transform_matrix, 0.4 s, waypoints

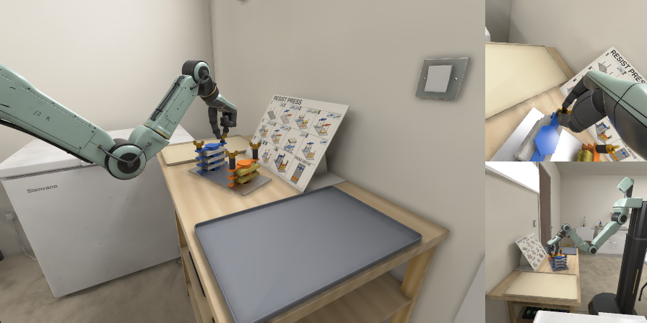R 688 246 138, -1 1 -100, 90 44 0, 6, tips 19 38 148, 21 73 150, 8 53 81, -14 50 73. Base. Camera 388 -594 373, 39 84 -37, 90 -43 -2
matrix: -0.442 0.897 -0.007 0.688 0.897 0.442 0.007 0.246 0.010 -0.004 -1.000 0.138; gripper: 0.006; thumb: 0.019 0.038 0.148; index: 0.021 0.073 0.150; middle: 0.008 0.053 0.081; ring: -0.014 0.050 0.073
base: 0.000 0.000 0.000

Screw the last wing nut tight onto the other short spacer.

matrix: -0.263 0.965 0.005 0.688 0.965 0.263 0.005 0.245 0.003 0.006 -1.000 0.138; gripper: 0.000; thumb: 0.020 0.042 0.147; index: 0.022 0.068 0.149; middle: 0.008 0.053 0.080; ring: -0.014 0.050 0.070
base: 0.000 0.000 -0.001
